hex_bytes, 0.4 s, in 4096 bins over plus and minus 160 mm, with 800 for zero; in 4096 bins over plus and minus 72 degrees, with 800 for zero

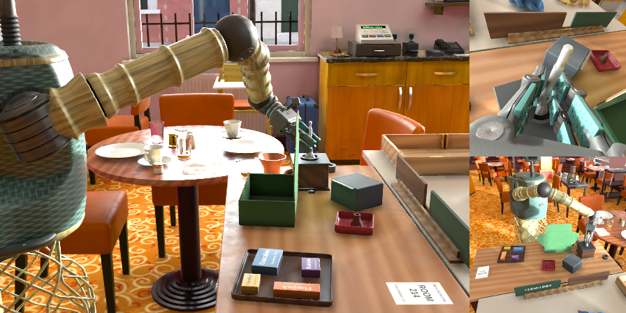R 233 465 1684, 66 55 -51, -62 2 -79, 17. Base. Camera 1408, -1 29 96, 100 2 0

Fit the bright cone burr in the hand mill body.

83B7FF7DA7FB7FE7FAA6C800800800
